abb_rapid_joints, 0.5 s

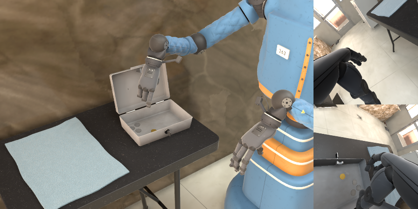R joints 56 27 -29 80 43 -82 -20, 648 -256 137, 2 -22 -98, 77 63 -12, 31, tips 17 14 110, 27 79 111, 6 43 75, -13 40 66. L joints 35 25 -35 112 15 -90 40, 541 171 87, 0 0 -100, -100 0 0, 96, tips 17 13 122, 29 -106 123, 6 -107 125, -18 -107 121. Torso joints 315. Camera 1315 779 895, -48 -70 -54, -82 57 -1
T_ROB_R: MoveAbsJ [55.7,26.8,-29.4,80.3,43.3,-82.2,-20.4], vmax, fine, tool0;
T_ROB_R: g_MoveTo 31.2;
T_ROB_R: Set_thumb [16.8,13.5,109.8];
T_ROB_R: Set_index [26.9,79.1,111.1];
T_ROB_R: Set_middle [5.6,43.4,74.8];
T_ROB_R: Set_ring [-13.1,39.9,66.2];
T_ROB_L: MoveAbsJ [35.3,25.2,-35.1,111.8,14.9,-89.7,39.9], vmax, fine, tool0;
T_ROB_L: g_MoveTo 96.0;
T_ROB_L: Set_thumb [16.9,12.6,122.0];
T_ROB_L: Set_index [29.1,-106.0,123.5];
T_ROB_L: Set_middle [5.6,-106.9,124.6];
T_ROB_L: Set_ring [-18.0,-107.0,121.0];
Set_torso [315.3];

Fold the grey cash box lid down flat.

T_ROB_R: MoveAbsJ [63.0,28.9,-31.6,75.8,53.6,-89.0,-42.1], vmax, fine, tool0;
T_ROB_R: g_MoveTo 40.9;
T_ROB_R: Set_thumb [16.6,5.7,118.9];
T_ROB_R: Set_index [27.1,86.6,120.5];
T_ROB_R: Set_middle [5.6,43.4,74.9];
T_ROB_R: Set_ring [-13.3,39.9,65.8];
